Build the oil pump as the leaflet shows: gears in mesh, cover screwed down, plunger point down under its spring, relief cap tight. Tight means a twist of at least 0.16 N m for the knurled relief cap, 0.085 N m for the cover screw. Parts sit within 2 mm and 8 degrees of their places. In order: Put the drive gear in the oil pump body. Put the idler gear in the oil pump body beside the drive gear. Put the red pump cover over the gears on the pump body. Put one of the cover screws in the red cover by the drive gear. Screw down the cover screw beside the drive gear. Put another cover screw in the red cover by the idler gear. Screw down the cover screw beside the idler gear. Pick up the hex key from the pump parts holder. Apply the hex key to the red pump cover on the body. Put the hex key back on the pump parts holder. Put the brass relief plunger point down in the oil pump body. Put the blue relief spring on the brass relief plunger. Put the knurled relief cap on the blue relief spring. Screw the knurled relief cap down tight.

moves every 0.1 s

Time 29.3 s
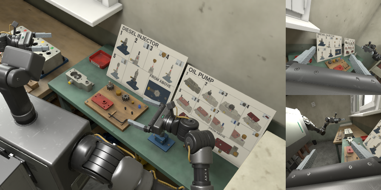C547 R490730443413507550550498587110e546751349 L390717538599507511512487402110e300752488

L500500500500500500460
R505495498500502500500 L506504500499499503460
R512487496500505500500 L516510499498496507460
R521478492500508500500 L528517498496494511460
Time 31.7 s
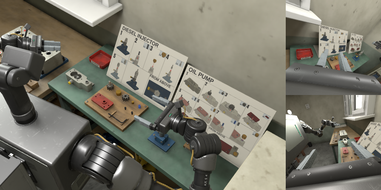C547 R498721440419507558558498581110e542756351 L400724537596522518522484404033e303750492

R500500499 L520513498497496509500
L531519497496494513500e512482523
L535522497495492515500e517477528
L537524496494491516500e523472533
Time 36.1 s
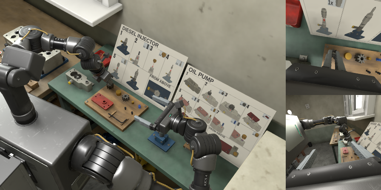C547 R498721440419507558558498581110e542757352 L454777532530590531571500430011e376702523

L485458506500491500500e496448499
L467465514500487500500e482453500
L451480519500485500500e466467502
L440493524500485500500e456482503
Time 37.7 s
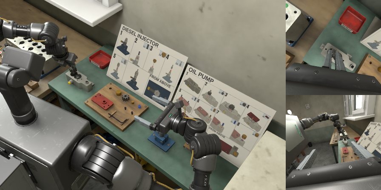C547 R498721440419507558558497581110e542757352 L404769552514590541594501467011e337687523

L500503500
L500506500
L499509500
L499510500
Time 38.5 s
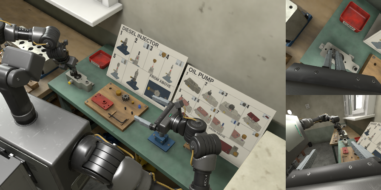C547 R498721440419507558558498581110e542757352 L404775552514590540594501467011e337691524

hold
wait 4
L499498500
hold
hold
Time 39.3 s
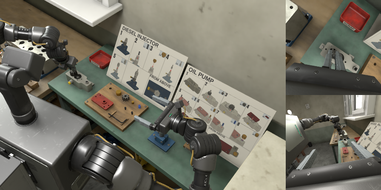C547 R498721440419507558558497581110e542757352 L403774552514590540594500467011e337691524

hold
L500507500
L500514500
L500516499
L500511499
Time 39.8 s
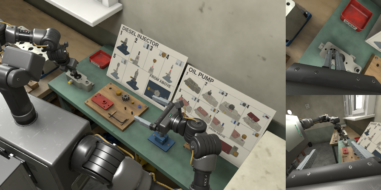C547 R498721440419507558558498581110e542757352 L403778552514590540594501467011e338693524

L500506500
hold
hold
hold
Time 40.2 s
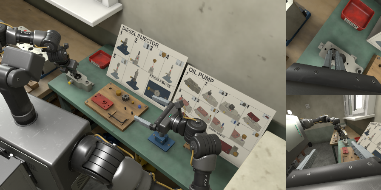C547 R498721440419507558558497581110e542757352 L403780552514590541594501467011e338694524

L500500500500500500515
L500499500
hold
hold
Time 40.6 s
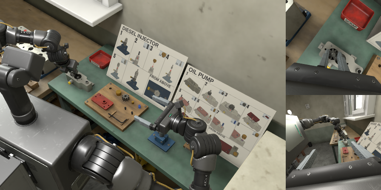C547 R498721440419507558558497581110e542757352 L404780553514590541594501467026e338694524

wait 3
L499489499499499500500
L502479497497497500524
L516476489494493501500e526478502
L533483480491490503500e550473503
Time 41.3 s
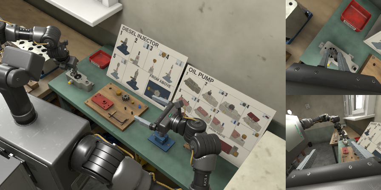C547 R498721440419507558558497581110e542757352 L405774551512592538596499471033e340690524

L548490473490489503500e567474501
L554497470491489503500e572477496
L556500468491490502500e568487493
L555500468491490501500e567489488
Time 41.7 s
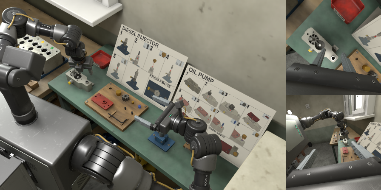C547 R498721440419507558558498581110e542757352 L422772541505596528599500484050e367681523

L553500468491490501500e562493485
L555500469491490501500e560497482
L556500468491490500500e557499479
L557501468491490499500e555499476
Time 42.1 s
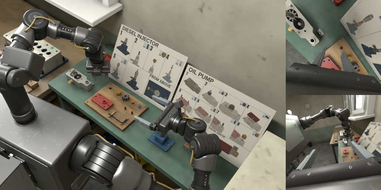C547 R498721440419507558558497581110e542757352 L443772529500599517600501497050e391680516

L555500469491491499500
L554502469491491499500
L548509471492491499500
L540516477494493499500
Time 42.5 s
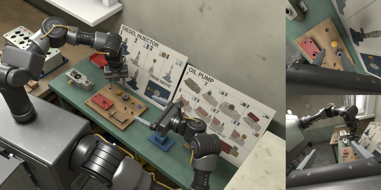C547 R498721440419507558558497581110e542757352 L465772517499600504599500510050e410683506

L525520486497496499500
L512520494
L502514499
hold
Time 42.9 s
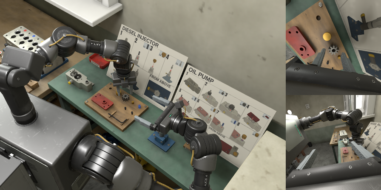C547 R498721440419507558558497581110e542757352 L474780511500600500599500515050e417690501

hold
hold
L501506499
L501511500
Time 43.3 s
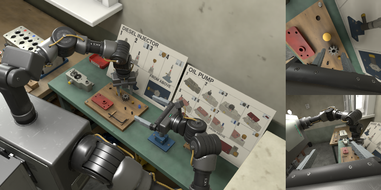C547 R498721440419507558558497581110e542757352 L474781511500600501599500515050e417690501

L500514500
L500511500
L500507500
hold
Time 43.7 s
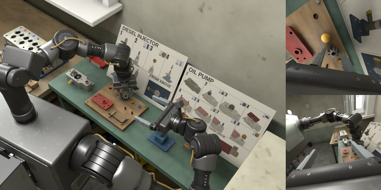C547 R498721440419507558558498581110e542757352 L474785511500600500599500515050e418694501

L500500500
L500500499499500500460
L500500500499500500460
L500500500500500500460
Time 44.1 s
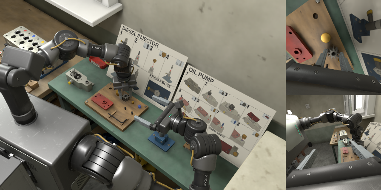C547 R498721440419507558558497581110e542757352 L474786511500600500599500515037e418694501

L500500500500501500490
L500500500500501500490
L500500500500500500490
hold
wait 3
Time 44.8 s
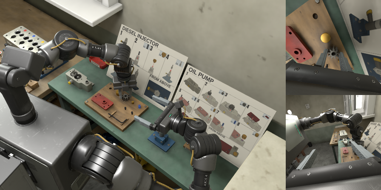C547 R498721440419507558558497581110e542757352 L474786511500600500599500515037e418694501

L499489500
L499476500500499500500
L495460503500498500500
L487454507500496500500
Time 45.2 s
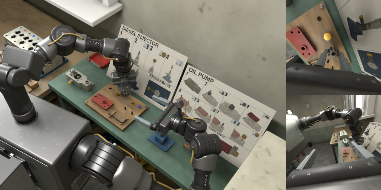C547 R498721440419507558558498581110e542757352 L473775512500600500599500517037e417688502

L470463516500496500500e469465517
L454477524500496500500e457470524
L444491529499496500500e449480528
L443496530499496500500
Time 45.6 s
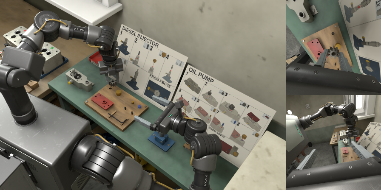C547 R498721440419507558558497581110e542757352 L456767521500600500597500522037e401677510

L442500530500496501500
L444500529500496501500
L443499530500496500500
L443499530500496500500
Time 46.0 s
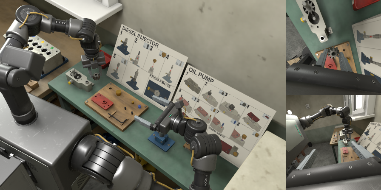C547 R498721440419507558558498581110e542757352 L434767533500600500596500527037e381676519

L442500530500496500500e450497510
L444503529500496500500
L451509526500497500500
L461517521500498501500
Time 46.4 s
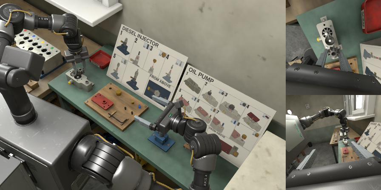C547 R498721440419507558558497581110e542757352 L413769544500600500595500532037e362676523

L475522513500499501500
L489521506
L498513501
hold
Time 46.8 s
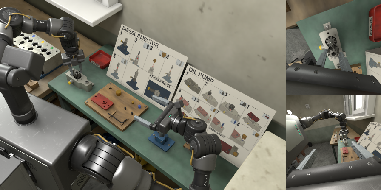C547 R498721440419507558558498581110e542757352 L409776546500600500595500533037e358681524

L500500499
hold
hold
hold
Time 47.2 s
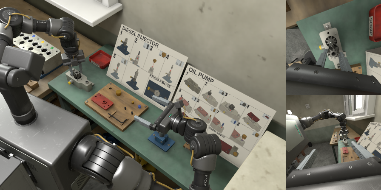C547 R498721440419507558558497581110e542757352 L409776546500600500595500532037e358681524

L501504500
L501508500
L501508500
L500503500
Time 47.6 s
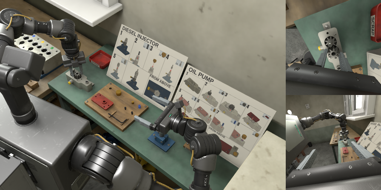C547 R498721440419507558558498581110e542757352 L409779546500600500595500532037e359683524

hold
hold
L500503500
L500508500
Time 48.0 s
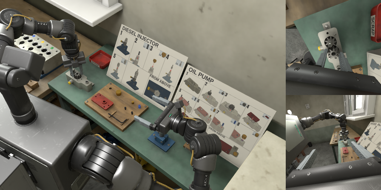C547 R498721440419507558558497581110e542757352 L409780546500600500595500533037e359683524

L500509500
L499507500
hold
L500501500
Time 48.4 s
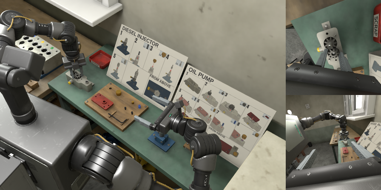C547 R498721440419507558558497581110e542757352 L409782546500600500595500533037e359685525

hold
hold
L500500500500500500510
L500500500500500500507
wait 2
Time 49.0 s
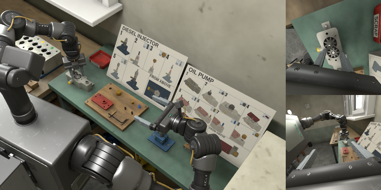C547 R498721440419507558558497581110e542757352 L409782546500600500595500533044e359685525

hold
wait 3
L499488500500498500500
L501477497500496500524
L511472487500491500500
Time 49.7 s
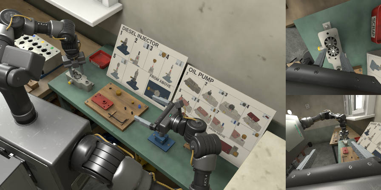C547 R498721440419507558558498581110e542757352 L409780546500600500594500534044e358683524

L523476473500487500500
L534485462500485500500
L540494455500484500500
L542500452500485500500e535501496
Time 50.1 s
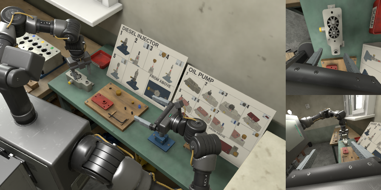C547 R498721440419507558558497581110e542757352 L418772535500600500587500550068e365680523

L543500452500485500500e541493492
L543500452499485500500e545492489
L541502453499485500500e544498488
L537509456499487500500
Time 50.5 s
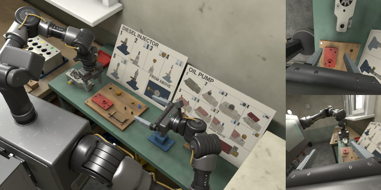C547 R498721440419507558558497581110e542757352 L435772517500600500575500566068e382679519

L530516464500490500500
L519520478500494500500
L509520490
L502513498
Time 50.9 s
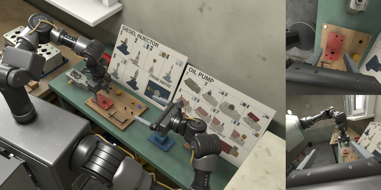C547 R498721440419507558558498581110e542757352 L446779504499600500566500575068e392685517

hold
hold
hold
L500505500
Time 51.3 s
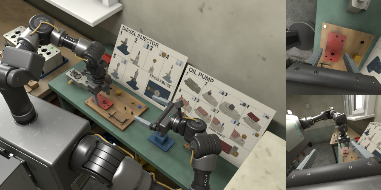C547 R498721440419507558558497581110e542757352 L446780504500600500566500575068e392686517

L500511501
L499514500
L500513500
L500511500
